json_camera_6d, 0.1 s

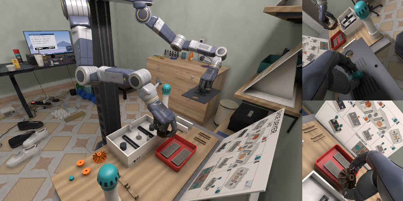R 53 126 608, -5 87 49, 84 30 -45, 49, tips 15 13 124, 24 77 125, 6 76 126, -10 42 56, -22 42 51. L 325 -66 906, -4 88 48, 68 -33 65, 9, tips 15 -35 124, 24 -59 125, 6 -59 125, -10 -41 59, -20 -38 54. Base. Camera 529, 4 -88 -48
{"right": {"position": [0.053, 0.126, 0.608], "rotation": [0.539, -0.393, 0.745, 0.841, 0.300, -0.450], "gripper": 0.049, "thumb": [0.015, 0.013, 0.124], "index": [0.024, 0.077, 0.125], "middle": [0.006, 0.076, 0.126], "ring": [-0.010, 0.042, 0.056], "little": [-0.022, 0.042, 0.051]}, "left": {"position": [0.325, -0.066, 0.906], "rotation": [-0.728, -0.352, 0.588, 0.685, -0.329, 0.650], "gripper": 0.009, "thumb": [0.015, -0.035, 0.124], "index": [0.024, -0.059, 0.125], "middle": [0.006, -0.059, 0.125], "ring": [-0.010, -0.041, 0.059], "little": [-0.020, -0.038, 0.054]}, "base": [0.000, 0.000, 0.000]}

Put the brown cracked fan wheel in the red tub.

{"right": {"position": [0.094, 0.139, 0.597], "rotation": [0.645, -0.348, 0.680, 0.763, 0.342, -0.549], "gripper": 0.034, "thumb": [0.016, 0.028, 0.123], "index": [0.023, 0.069, 0.124], "middle": [0.006, 0.069, 0.124], "ring": [-0.010, 0.044, 0.056], "little": [-0.021, 0.042, 0.051]}, "left": {"position": [0.324, -0.067, 0.906], "rotation": [-0.728, -0.352, 0.588, 0.684, -0.328, 0.651], "gripper": 0.000, "thumb": [0.017, -0.054, 0.118], "index": [0.022, -0.050, 0.122], "middle": [0.006, -0.049, 0.121], "ring": [-0.010, -0.041, 0.058], "little": [-0.020, -0.038, 0.054]}, "base": [0.000, 0.000, 0.000]}
